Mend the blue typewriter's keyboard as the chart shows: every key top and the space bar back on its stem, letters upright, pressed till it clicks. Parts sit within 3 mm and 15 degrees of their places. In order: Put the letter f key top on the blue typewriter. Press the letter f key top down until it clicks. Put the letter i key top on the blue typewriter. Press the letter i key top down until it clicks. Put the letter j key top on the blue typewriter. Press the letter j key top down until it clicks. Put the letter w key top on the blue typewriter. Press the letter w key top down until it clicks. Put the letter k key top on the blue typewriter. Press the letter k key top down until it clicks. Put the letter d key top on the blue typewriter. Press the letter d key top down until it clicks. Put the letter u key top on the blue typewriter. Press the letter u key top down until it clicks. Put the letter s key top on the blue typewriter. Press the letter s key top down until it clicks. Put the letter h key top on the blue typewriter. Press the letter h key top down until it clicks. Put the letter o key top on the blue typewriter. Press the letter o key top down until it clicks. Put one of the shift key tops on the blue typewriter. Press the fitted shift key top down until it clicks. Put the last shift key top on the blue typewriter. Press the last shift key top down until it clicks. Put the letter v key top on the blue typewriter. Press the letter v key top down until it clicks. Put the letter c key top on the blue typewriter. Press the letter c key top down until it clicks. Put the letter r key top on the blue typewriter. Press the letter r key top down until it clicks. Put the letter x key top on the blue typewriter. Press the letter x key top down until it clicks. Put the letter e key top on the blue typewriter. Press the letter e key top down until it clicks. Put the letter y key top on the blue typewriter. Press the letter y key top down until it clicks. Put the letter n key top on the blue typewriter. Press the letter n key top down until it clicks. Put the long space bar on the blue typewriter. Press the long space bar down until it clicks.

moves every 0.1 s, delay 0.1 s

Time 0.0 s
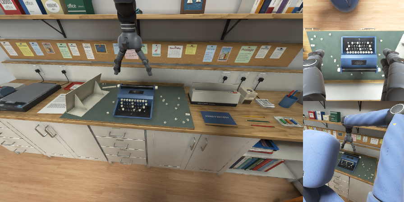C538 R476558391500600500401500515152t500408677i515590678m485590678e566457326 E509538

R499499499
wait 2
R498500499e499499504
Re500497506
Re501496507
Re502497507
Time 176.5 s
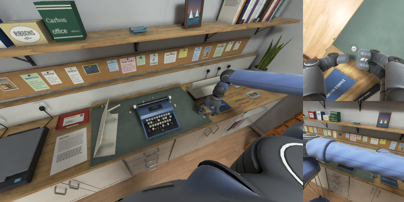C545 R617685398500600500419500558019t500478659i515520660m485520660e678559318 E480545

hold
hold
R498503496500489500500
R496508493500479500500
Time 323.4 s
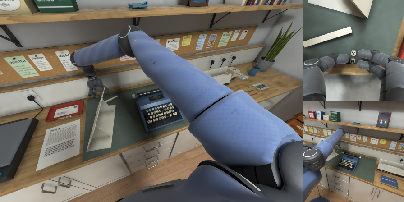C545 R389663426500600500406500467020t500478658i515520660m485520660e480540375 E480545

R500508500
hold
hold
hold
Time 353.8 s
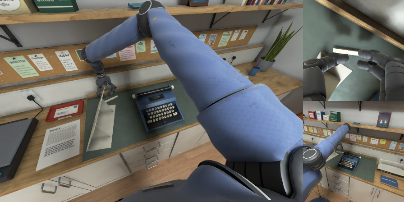C545 R408653423500600500572500570022t500477659i515521660m485521660e501520382 E480545

Rt500483509i500524516m500524516
Rt500475517i500526517m500526517
Rt500471515i500528513m500528513
Rt500469509i500527505m500527505
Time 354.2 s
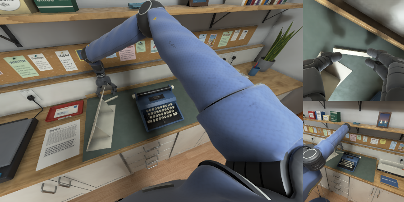C545 R408653423500600500572500570071t500454672i515548676m485548676e501520382 E480545

Rt500471502i500527501m500528501
Rt500473499i500522500m500522500
Rt500482500i500517500m500516500
Ri500513500m500514500
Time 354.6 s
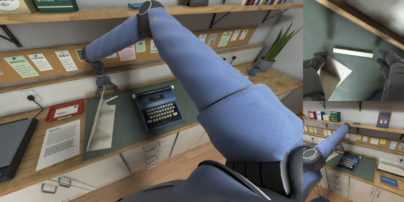C545 R408653423500600500572500570138t500418677i515579679m485579679e501520382 E480545

Rt500496501i500509499m500510499
Rt500495499
Rt500496499
R500499498
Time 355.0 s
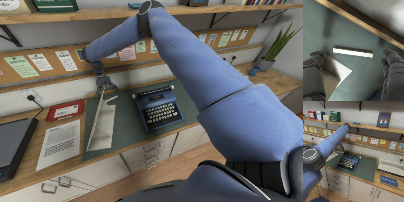C545 R408653423500600500572500570152t500408677i515590678m485591678e501520382 E480545

R501506498i500501500
R502515499500501500500
R502521499
R501520499
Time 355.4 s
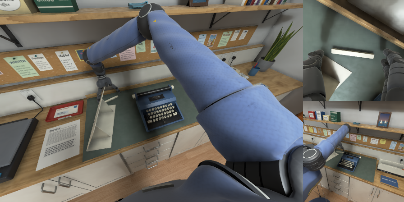C545 R409659423500600500572500569152t500408676i515591678m485591678e501524383 E480545

R499513499
R499508498
hold
R500501498
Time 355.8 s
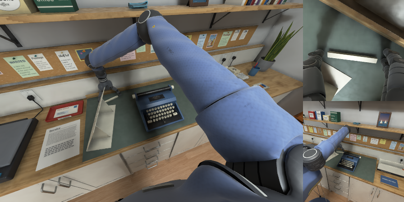C545 R409664423500600500572500569152t500408676i515591678m485591678e500527383 E480545

hold
hold
Rt500503500i500496500m500496500
Rt500512500i500488500m500488500
Rt500513500i500487500m500487500
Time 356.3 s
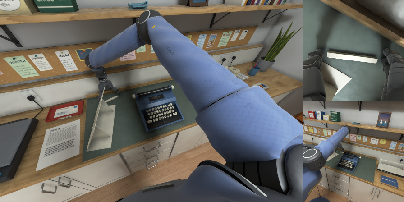C545 R409664423500600500572499569152t500408676i515590677m485590677e500527383 E480545

Rt500512500i500487500m500487500
Rt500510501i500493501m500493501
Rt500507501i500497501m500497501
Rt500501502i500495502m500495502
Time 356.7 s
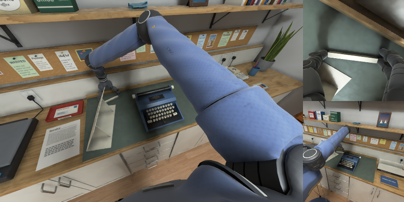C545 R409663423500600500572500569138t500420676i515580677m485580677e500527383 E480545

Ri500493502m500493502
Rt500501501i500492501m500492501
R499498498i500494501m500494501
R499494498
